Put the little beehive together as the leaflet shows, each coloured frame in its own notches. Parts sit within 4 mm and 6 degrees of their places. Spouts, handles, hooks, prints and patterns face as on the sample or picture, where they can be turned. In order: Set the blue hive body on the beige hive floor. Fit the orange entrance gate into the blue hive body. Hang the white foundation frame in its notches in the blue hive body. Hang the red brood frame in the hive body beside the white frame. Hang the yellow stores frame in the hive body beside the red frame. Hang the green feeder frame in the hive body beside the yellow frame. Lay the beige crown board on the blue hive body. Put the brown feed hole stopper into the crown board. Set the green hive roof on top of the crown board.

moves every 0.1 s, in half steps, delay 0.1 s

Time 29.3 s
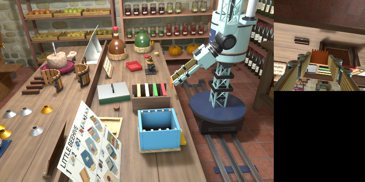C531 R551651530426567499502501400055e611477526

R507494387
R504496387497494500500
R502498386497494500500
R498500388
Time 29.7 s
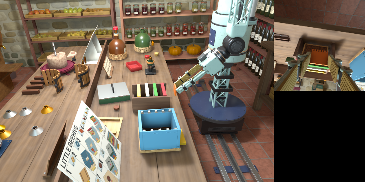C531 R553650504426567499503501400055e621476523

R497502387
R498502388497494500500
R497504387
R495504388
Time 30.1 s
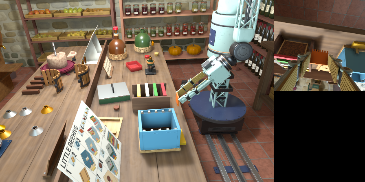C531 R552650480426567499504502400055e625482519

R494504387
R493504388494494501500
R492508393
R491510400
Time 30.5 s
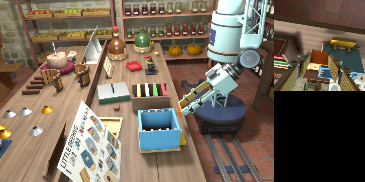C531 R551651459427568498504502400055e627489516

R490510414
R486510432
R484510453
R486512473
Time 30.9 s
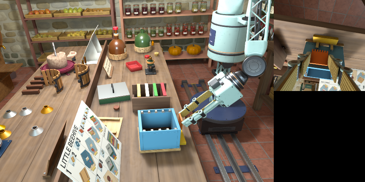C531 R549653441427568497505501400055e627501512

R490508490
hold
hold
hold
